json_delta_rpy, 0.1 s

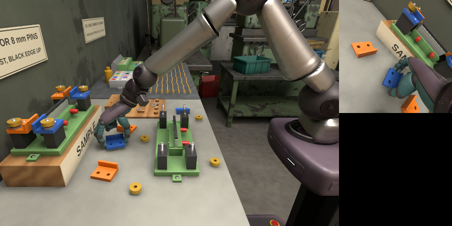R 665 -53 20, 0 0 -100, 96 27 0, 53, tips 15 12 124, 24 79 125, 6 79 125, -10 41 57, -22 41 52. Base. Camera 502 531 408, -3 -90 -44, -100 2 1

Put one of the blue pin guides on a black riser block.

{"arm": {"position": {"x": -13.2, "y": 6.6, "z": 14.2}, "rotation": {"roll": 0.0, "pitch": 0.0, "yaw": 4.6}, "grip": 0.40, "ring": {"ring_x": 0.4, "ring_y": 1.7, "ring_z": -0.3}}}
